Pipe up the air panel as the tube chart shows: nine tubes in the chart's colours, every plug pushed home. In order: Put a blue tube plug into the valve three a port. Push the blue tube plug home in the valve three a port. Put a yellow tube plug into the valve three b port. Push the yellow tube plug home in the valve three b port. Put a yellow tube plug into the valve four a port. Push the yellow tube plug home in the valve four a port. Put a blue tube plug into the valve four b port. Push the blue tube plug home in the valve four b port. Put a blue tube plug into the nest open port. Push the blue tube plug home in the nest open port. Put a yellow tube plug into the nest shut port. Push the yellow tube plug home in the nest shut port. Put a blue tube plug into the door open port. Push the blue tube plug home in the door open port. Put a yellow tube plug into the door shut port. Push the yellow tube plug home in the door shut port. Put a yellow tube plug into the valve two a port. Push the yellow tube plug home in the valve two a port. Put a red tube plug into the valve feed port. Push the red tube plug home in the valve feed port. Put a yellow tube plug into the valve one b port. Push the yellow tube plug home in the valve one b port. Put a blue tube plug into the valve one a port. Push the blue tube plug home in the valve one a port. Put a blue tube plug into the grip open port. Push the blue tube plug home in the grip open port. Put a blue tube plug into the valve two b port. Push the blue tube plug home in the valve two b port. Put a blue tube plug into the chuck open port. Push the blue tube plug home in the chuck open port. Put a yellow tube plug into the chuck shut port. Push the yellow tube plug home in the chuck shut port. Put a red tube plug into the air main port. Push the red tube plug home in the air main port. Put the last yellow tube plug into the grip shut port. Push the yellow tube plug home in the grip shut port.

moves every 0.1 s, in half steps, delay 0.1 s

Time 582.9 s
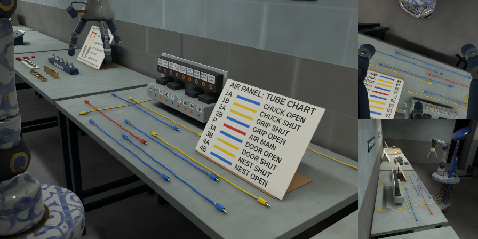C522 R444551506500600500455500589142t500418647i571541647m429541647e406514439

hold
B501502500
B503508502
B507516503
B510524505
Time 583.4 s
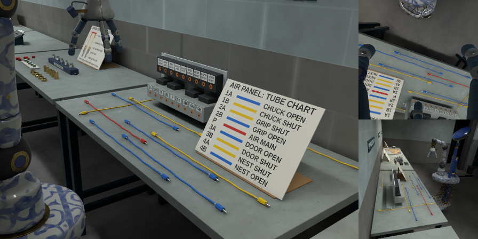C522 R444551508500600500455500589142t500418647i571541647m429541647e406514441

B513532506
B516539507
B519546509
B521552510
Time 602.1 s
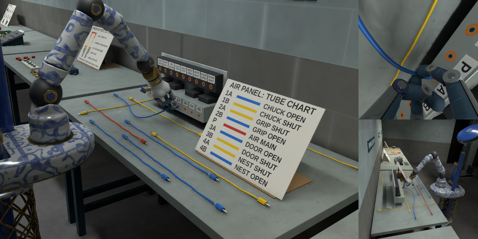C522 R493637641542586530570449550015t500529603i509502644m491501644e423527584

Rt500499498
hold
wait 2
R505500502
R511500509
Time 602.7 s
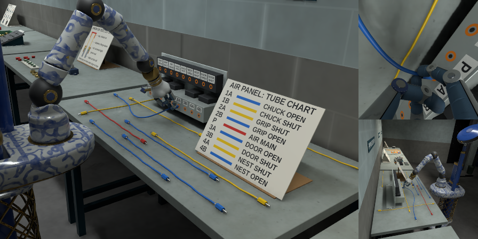C522 R493637641542586530570449550015t500528601i509502644m491501644e423527584

R517500513
R520500514
R522500516
R525500517
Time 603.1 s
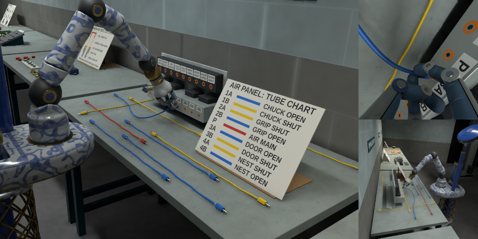C522 R495637642541586529570449550017t500527601i509494641m491494641e424529585

R525500517
R523500517
R520502516
hold
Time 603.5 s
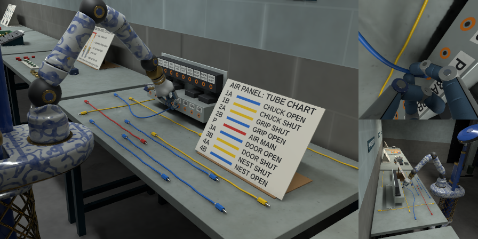C522 R497637643541586529570450550023t500528601i510488638m492487638e426529585

Rt500501501
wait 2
R519502512
R522502514
hold
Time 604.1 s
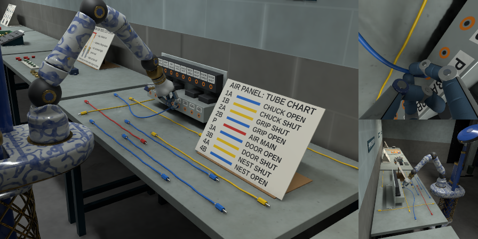C522 R497637643541586529570450550024t500529602i510487638m492487638e426530585

R520502514
hold
hold
R518502515
R520500516
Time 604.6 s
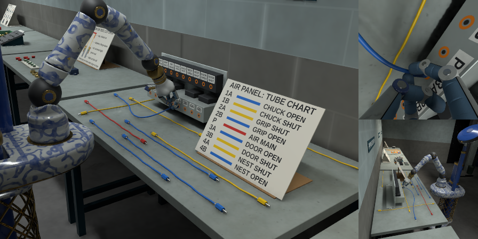C522 R497636643541587529570450551025t500529601i510487638m492486637e426530585

hold
hold
hold
R501504504
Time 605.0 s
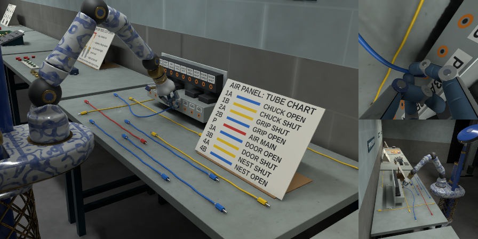C522 R498636644541587529570450551024t500529602i510487638m492487638e426530585

R490508495
R486510490
R489508491
hold
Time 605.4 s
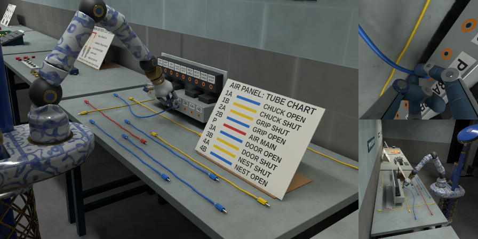C522 R496637642542586530570449550016t500529601i509497642m492497642e425529585

R497504499
hold
hold
Rt500500501i501503499m499503500
Ri509505499m491505499
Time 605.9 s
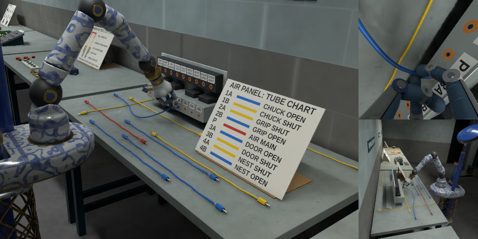C522 R495637642542586530570449550015t500529601i509500643m492499643e424528585

hold
Rt500499499i509504499m491504499
Rt500499498i507505502m492506502
Ri502505504m497505504
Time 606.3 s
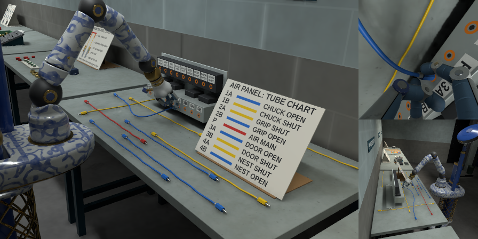C522 R495638642542586530570449550026t500529602i517504642m484504642e424528585

Ri498503504m501504504
Rt500500501i496502503m503502503
hold
Rt500501502m502500501
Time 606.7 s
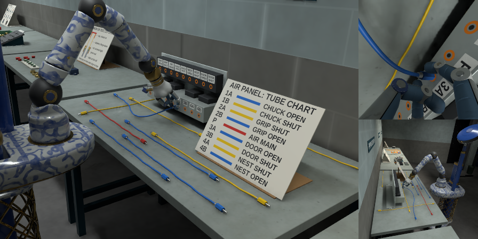C522 R495638642542586530570449550030t500528601i518509646m482510646e424528585

hold
hold
R496484495
R495468487
R513458459
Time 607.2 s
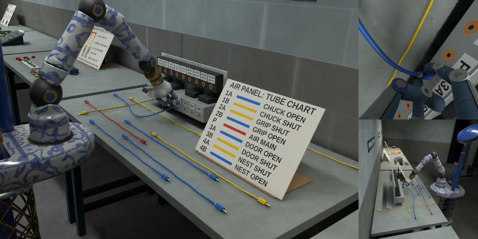C522 R495637642542586530570449550029t500529603i517509646m483509647e423528584

R540460431
R565476414
R579492409
R584500407
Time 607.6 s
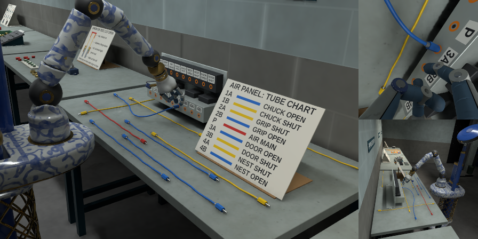C522 R502629629542586530570448550029t500529603i517509646m483509647e425525572

R584502407
R582508408
R577518412
R559542433
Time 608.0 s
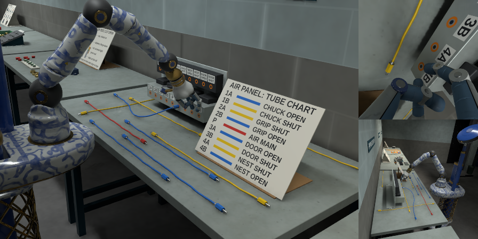C522 R521630608541586530570449550029t500529603i517509646m483509647e438532555

R538562457
R517558481
R504540494
R498518501
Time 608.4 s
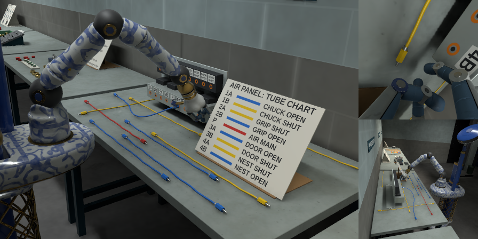C522 R529640600541586530570449550029t500529603i517509646m483509647e444538552

R498506501
hold
hold
R500510500
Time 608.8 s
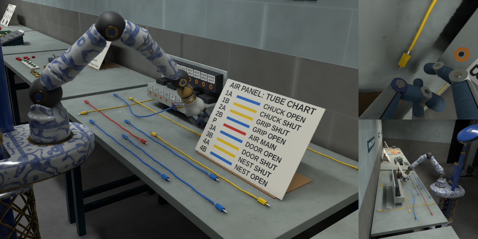C522 R529643600542586530570449550029t500529603i517509646m483509647e445539552

R500522500
R500532500
R498536501
R495536498
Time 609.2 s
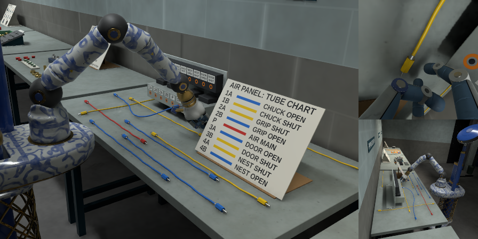C522 R529647600542586530570449550029t500529603i517509646m483509647e447541553

R491532493
R483518487
R472506480
R467500478
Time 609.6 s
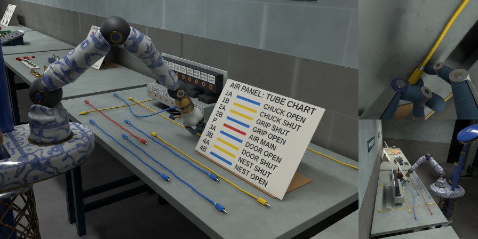C522 R526653598542586530569448550029t500529603i517510646m484510647e449543553

R467500478
R469500477
R468500475
R469500477
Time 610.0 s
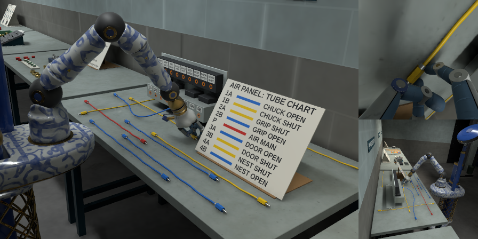C522 R519653593542586530569448550029t500529603i517510647m484510647e445539549

R470498481
R480490486
R492480494
R500468500
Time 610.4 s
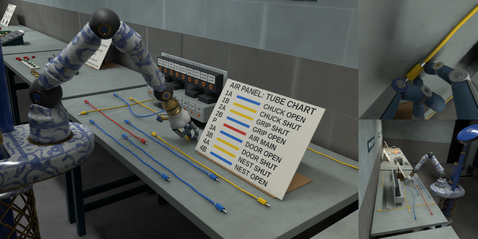C522 R514652590542586530569448550029t500529603i517510647m483510647e442537546

R503464503
R503468501
R503476501
hold
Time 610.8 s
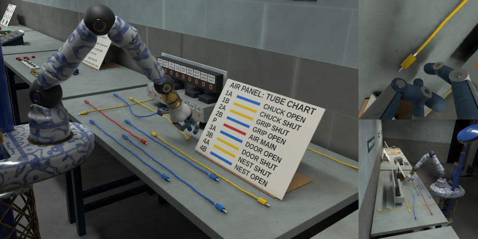C522 R514645590542586530570449550029t500529603i517510647m483510647e438533545

hold
R500498500
hold
hold
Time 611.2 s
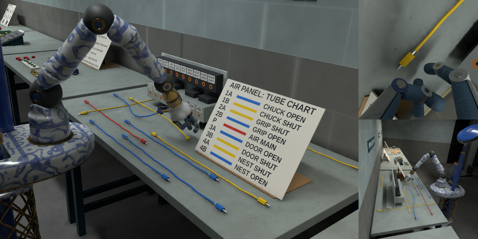C522 R514644590542586530570449550029t500529603i517510647m483510647e437533545

R500500500499508503500
R500500500498518505500
R497500503497534510500
R495502504494548513500
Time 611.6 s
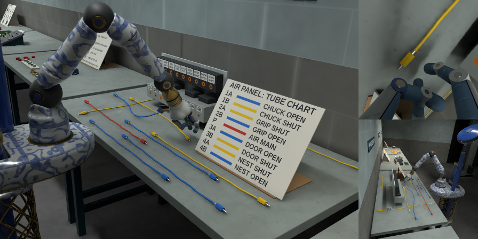C522 R514644590542587525575451544029t500529603i517510647m483510647e437532549

R495498504493556511500
R497496503492560507500
R499496503491562503500
R498498505489562499500e472516615
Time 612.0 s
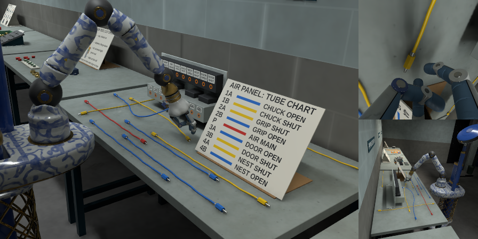C522 R513644590541591506590458513029t500529603i517510647m483509647e433530570

R498498505489562498500
R497498503489562493500
R498498505490562489500
R498498505490560484500
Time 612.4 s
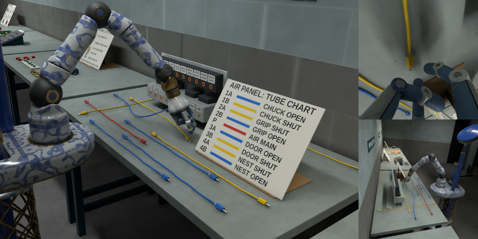C522 R513644590541590482586456476029t500529603i517509647m484509647e428534591

R497500503489558481500
R497500503488556479500
R498500505490552478500
R497502503491544480500
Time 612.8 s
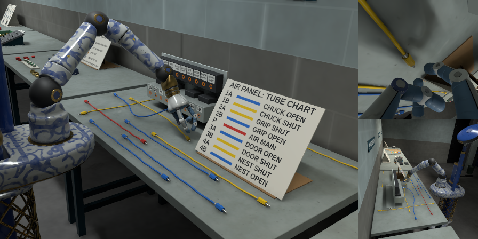C522 R512644590539583460564444447029t500529603i517509647m483509647e422544610

R496502501492530484500
R498500501494518489500
R500500500498510494500
hold
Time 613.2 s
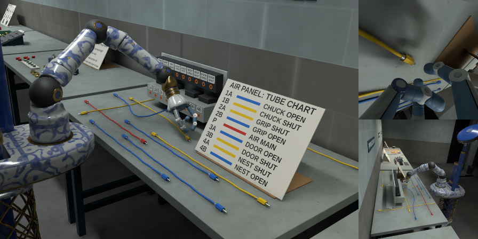C522 R511644590538577448546436438029t500529603i517509647m483509647e419553620

hold
hold
R500504500511502507500
R501508502524506513500
R501512502534510520500
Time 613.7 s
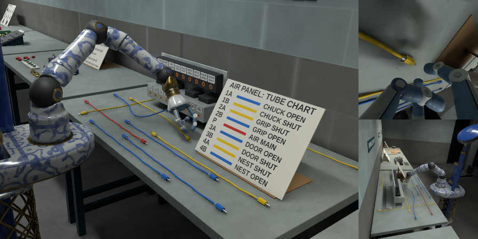C522 R511645591537579450546438436029t500529603i517509647m483509647e420552619

R499512503540512524500
R501512502545514527500
R503514501544514529500
R501516504538512523500
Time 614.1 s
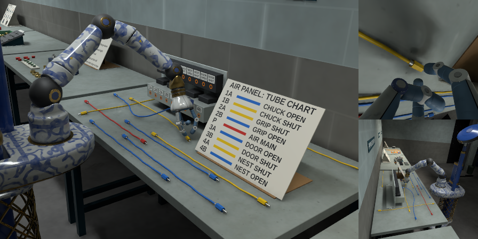C522 R511648592520594470548465420029t500529603i517509647m483509647e431545605

R501518504527508518500
R499518503517504511500
R500516500510502505500
hold
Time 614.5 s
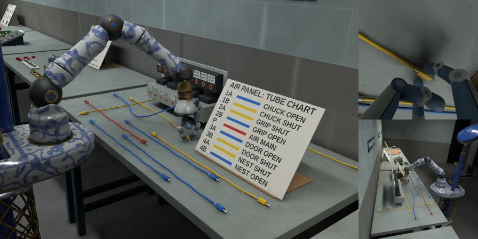C522 R511651593505599489546487412029t500529603i517509647m483509647e439546595

hold
hold
R499500498m499500500
R499498498
hold
